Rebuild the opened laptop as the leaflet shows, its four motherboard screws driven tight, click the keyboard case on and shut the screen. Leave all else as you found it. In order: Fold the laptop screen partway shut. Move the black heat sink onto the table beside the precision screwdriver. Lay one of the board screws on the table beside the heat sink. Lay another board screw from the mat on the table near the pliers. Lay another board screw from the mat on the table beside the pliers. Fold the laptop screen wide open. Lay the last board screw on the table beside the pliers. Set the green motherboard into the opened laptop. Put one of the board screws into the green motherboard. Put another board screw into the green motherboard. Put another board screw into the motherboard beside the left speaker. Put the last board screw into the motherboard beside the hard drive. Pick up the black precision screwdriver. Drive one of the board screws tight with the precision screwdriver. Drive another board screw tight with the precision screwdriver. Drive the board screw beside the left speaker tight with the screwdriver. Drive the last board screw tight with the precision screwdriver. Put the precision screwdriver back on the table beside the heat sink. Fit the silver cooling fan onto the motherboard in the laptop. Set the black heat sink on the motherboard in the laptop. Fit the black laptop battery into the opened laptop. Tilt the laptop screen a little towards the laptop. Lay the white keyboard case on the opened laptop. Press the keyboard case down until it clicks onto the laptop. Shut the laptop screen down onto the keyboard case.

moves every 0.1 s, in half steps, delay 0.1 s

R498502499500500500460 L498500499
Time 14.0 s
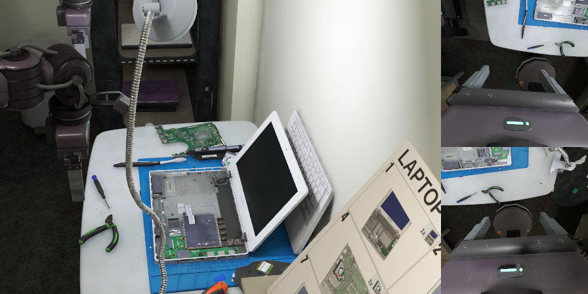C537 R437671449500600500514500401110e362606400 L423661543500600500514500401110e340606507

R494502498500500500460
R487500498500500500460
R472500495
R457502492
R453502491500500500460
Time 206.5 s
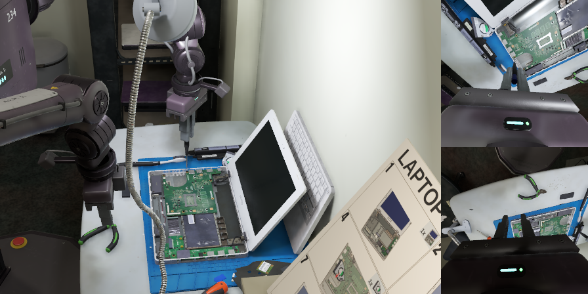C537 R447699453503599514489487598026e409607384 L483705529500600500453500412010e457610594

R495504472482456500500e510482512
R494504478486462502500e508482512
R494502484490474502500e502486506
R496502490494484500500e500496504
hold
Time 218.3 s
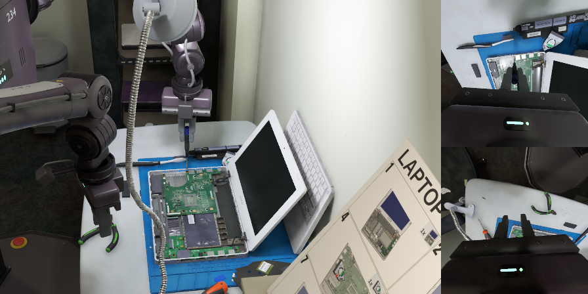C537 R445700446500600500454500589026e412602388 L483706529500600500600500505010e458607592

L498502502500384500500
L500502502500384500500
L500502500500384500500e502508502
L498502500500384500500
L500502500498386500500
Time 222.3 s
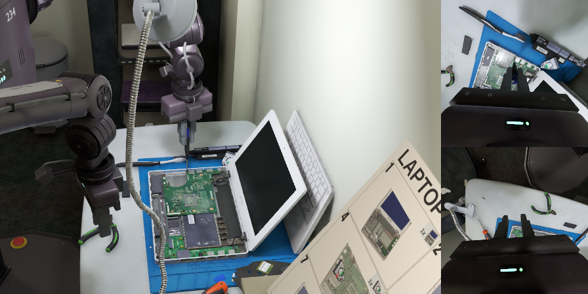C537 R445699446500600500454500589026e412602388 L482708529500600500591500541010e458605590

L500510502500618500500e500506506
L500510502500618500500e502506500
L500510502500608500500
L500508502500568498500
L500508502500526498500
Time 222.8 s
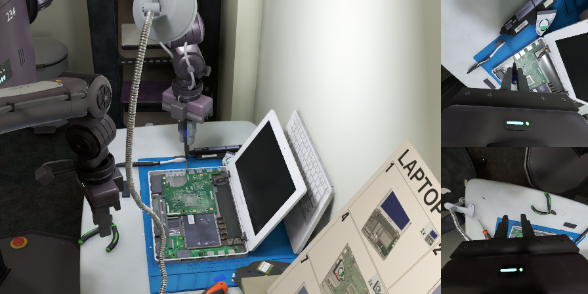C537 R445699446500600500454500589026e412602388 L483708529500600500582500443010e458605590

L500510504500506500500
hold
L498508504
L498502504
L500498502
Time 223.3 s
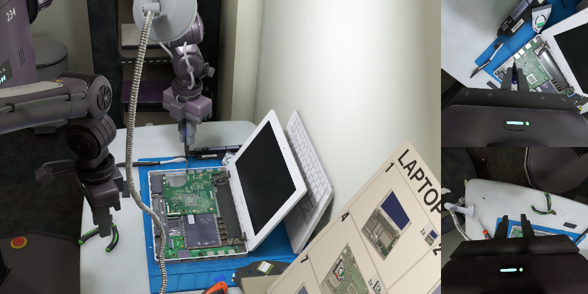C537 R445700446500600500454500589026e412602388 L483707529501600500579499439010e458604590

L500494502
L498494502500492500500
L498498502498452500500
L498500502498408500500
L498502502500388500500e502512504
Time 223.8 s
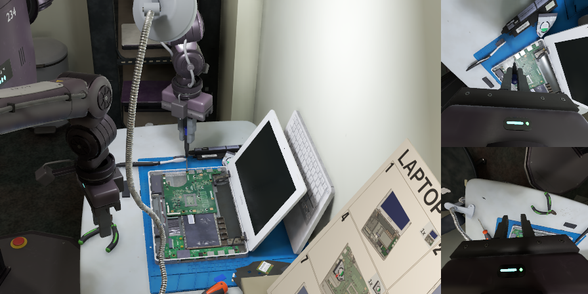C537 R445700446500600500454500589026e412602388 L483706529500600500592499462010e458605591

L498502500500386500500
L500502500500386500500
L498502502500384500500
L498502502498384500500e500512502
L500502500498384500500
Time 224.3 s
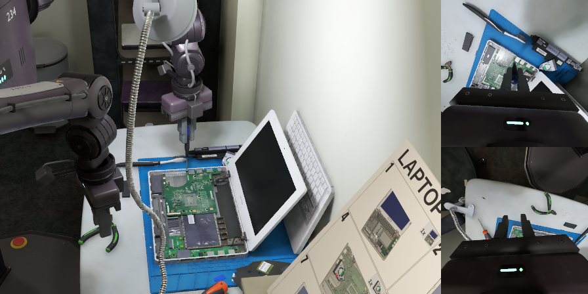C537 R445700446500600500454500589026e412602388 L482706529500600500576500565010e458610593

L500502500500386500500
L500502502500386500500e502508498
L498502502500384500500e500494500
L498500502500384500500e500490498
L500500500500384500500
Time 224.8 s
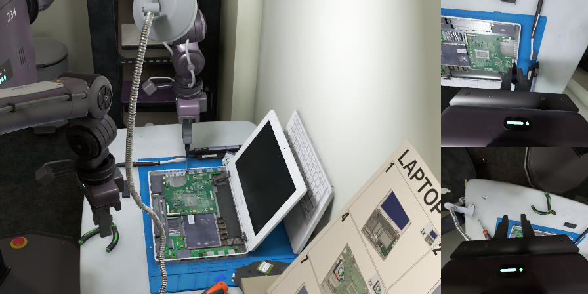C537 R445700446500600500454500589026e412602388 L482706529500600500475500597010e458612594

L500502500498384500500e500498498
L500504502498384500500e500490496
L500502502500386500500
L500502502500386500500e502506498
L500502502500384500500e500492500
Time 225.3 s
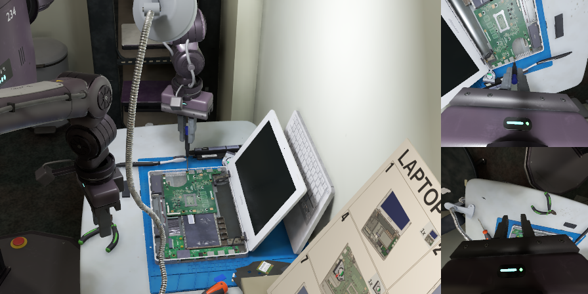C537 R445700446500600500454500589026e412602388 L483706529501600500402501521010e458612594

L500500502498384500500
L498500502498386500500e500504500
L498502504500384502500e500488498
L500502502500392500500
L500508502500434500500
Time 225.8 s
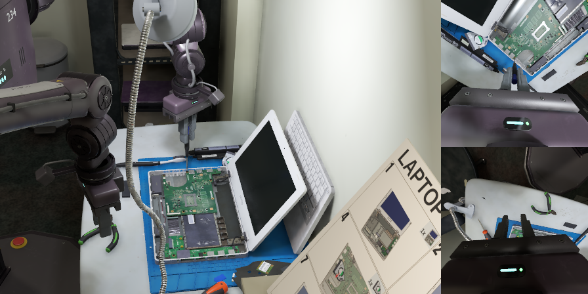C537 R445700446500600500454500589026e412602388 L483706529500600500437500422010e458612594

L498514502498478500500
L498512502e500496498
L498510502500508500500
L500510502500550500500
L500510502500594500500
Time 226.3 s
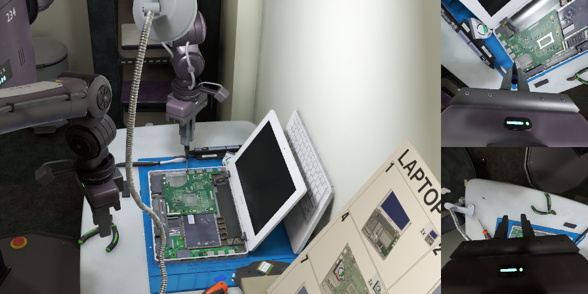C537 R445699446500600500454500589026e412602388 L483708529501600500447500415010e458612593

L498510502500614500500e502482490
L498510502500618498500e502488490
L498510502500618498500e500492496
L500510502500616500500e502490490
L500510502500618500500e502484488
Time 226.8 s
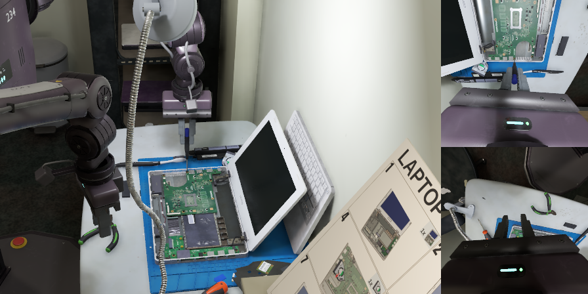C537 R445700446500600500454500589026e412602388 L483708529500600500401500516010e458609592

L498510502500618498500e500482490
L498510502500618498500e500482490
L498510502500618498500e500482490
L500510502500618500500e502498496
L500510502500618500500
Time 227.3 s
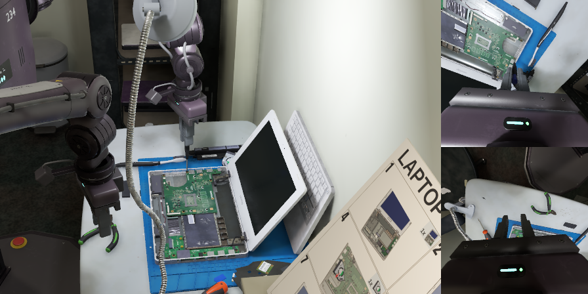C537 R445699446500600500454500589026e412602388 L482708529500600500471500596010e458605590

L500510502498618500500e500500500
L498510502498618498500e498504506
L500510502500618498500
L500510502500618500500e502504498
L500510502500618500500e500502504
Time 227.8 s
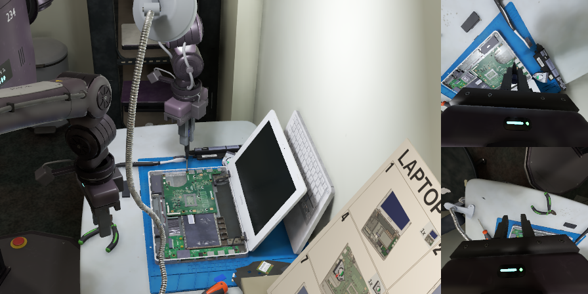C537 R445699446500600500454500589026e412602388 L482708529500600501573499569010e458605590

L500510502498618500500e500498498
L500510502498616500500e500498498
L500510502500618500500e502508502
L500510502500618500500
L500510502500608500500
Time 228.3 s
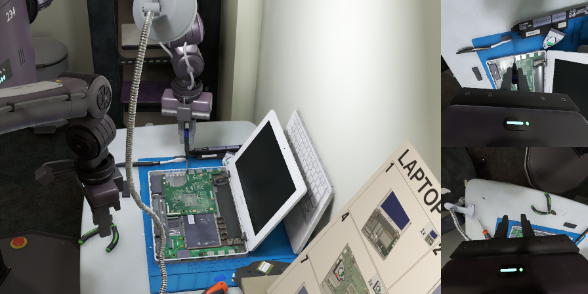C537 R445699446500600500454500589026e412602388 L483708529501600500597500476010e458605590

L498510502500568500500
L498510502500526500500
hold
hold
L498502502
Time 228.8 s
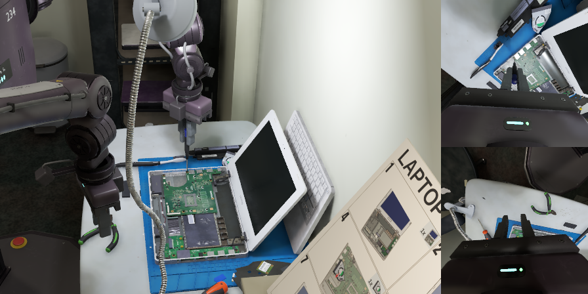C537 R445700446500600500454500589026e412602388 L483708529501600500579500439010e458604590

L498498502
L500494502
L500494502498492500500
L498498502498452500500
L498500502500408500500
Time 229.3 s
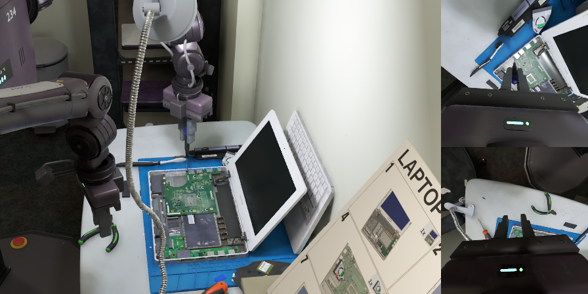C537 R445699446500600500454500589026e412602388 L483706529500600499584499445010e458603591

L498500500500388500500e502512502
L498502502500386500500
L498502502500384500500
L500502502498384500500
L500502500498386500500e500510504
